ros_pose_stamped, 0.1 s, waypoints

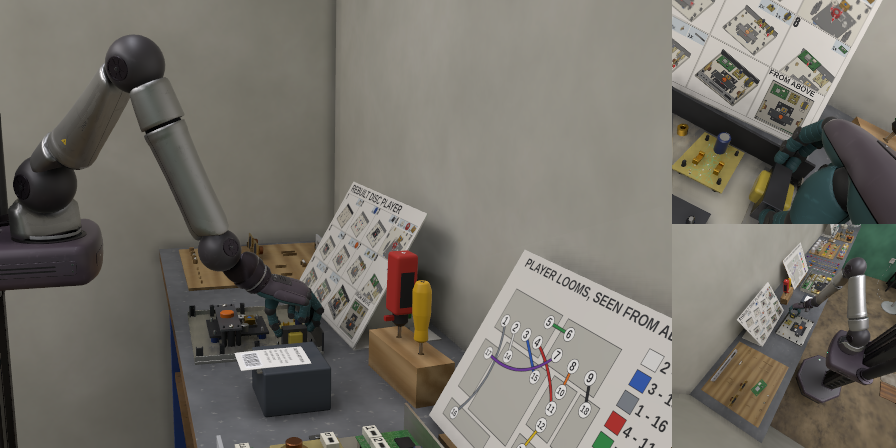R 516 -193 867, 18 20 -96, 98 -2 18, 46, tips 15 14 125, 23 75 126, 6 75 126, -10 43 56, -22 41 51. Base. Camera 216 -1545 1368, 27 94 -21, 96 -27 1
pose: {position: {x: 0.5163, y: -0.1928, z: 0.8668}, orientation: {x: -0.701, y: -0.700, z: -0.135, w: 0.007}}
gripper: {position: 0.0458}
thumb: {thumb_x: 0.0150, thumb_y: 0.0142, thumb_z: 0.1247}
index: {index_x: 0.0234, index_y: 0.0754, index_z: 0.1256}
middle: {middle_x: 0.0064, middle_y: 0.0747, middle_z: 0.1258}
ring: {ring_x: -0.0100, ring_y: 0.0432, ring_z: 0.0562}
little: {little_x: -0.0218, little_y: 0.0414, little_z: 0.0506}
base: {forward: 0.0000, left: 0.0000, turn_left: 0.000}

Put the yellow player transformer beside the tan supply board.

pose: {position: {x: 0.5158, y: -0.1930, z: 0.8677}, orientation: {x: -0.703, y: -0.697, z: -0.141, w: 0.006}}
gripper: {position: 0.0547}
thumb: {thumb_x: 0.0150, thumb_y: 0.0103, thumb_z: 0.1248}
index: {index_x: 0.0234, index_y: 0.0804, index_z: 0.1256}
middle: {middle_x: 0.0064, middle_y: 0.0797, middle_z: 0.1258}
ring: {ring_x: -0.0101, ring_y: 0.0434, ring_z: 0.0562}
little: {little_x: -0.0211, little_y: 0.0406, little_z: 0.0511}
base: {forward: 0.0000, left: -0.0007, turn_left: 0.000}
